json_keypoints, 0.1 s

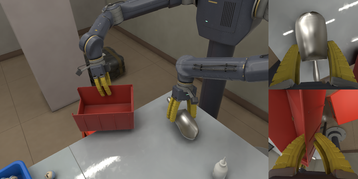R 724 -194 992, 7 29 -95, -71 -66 -25, 2. L 561 115 914, 24 13 -96, 88 -45 16, 83. Camera 1132 463 1632, -51 -58 -64, -71 71 -7
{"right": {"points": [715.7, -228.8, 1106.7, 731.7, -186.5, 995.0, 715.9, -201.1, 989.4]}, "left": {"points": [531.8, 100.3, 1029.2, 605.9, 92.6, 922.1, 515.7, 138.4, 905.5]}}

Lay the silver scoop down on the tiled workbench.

{"right": {"points": [727.2, -192.1, 1107.3, 751.7, -153.5, 995.9, 735.3, -164.2, 990.4]}, "left": {"points": [526.1, 122.0, 1028.8, 596.4, 129.6, 921.6, 510.1, 156.0, 906.0]}}
